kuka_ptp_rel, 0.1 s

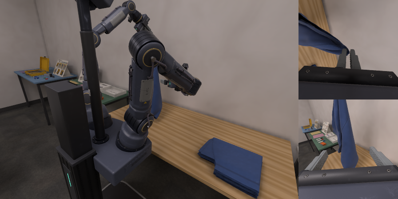R joints 4 -14 -21 129 68 66 59, 369 -183 1228, 57 81 -14, 82 -58 0, 110. L joints -51 19 -28 43 -14 78 93, 529 109 1488, 74 -20 -65, 63 -16 76, 9. Torso joints 562. Base. Camera -385 -612 1458, 73 57 -38, 62 -78 2

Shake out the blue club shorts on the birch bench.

L: GRIP(5.9)
